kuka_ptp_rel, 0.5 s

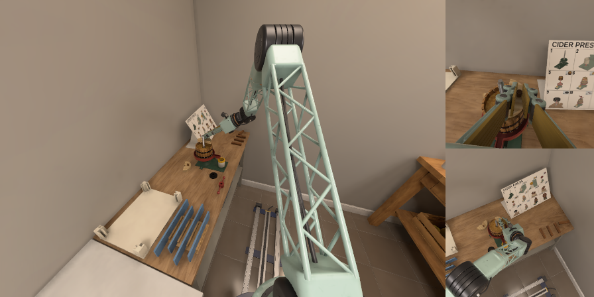R joints 18 48 94 77 54 54, 984 -34 1048, 46 68 -57, 78 -61 -10, 12. Torso joints 155. Base. Head -20 36. Camera 62 180 1601, 76 -28 -58, -34 -94 0

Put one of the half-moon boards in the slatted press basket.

PTP_REL {A1 -0.11, A2 0.16, A3 0.56, A4 -0.01, A5 0.18, A6 -0.42}
GRIP(0.1)
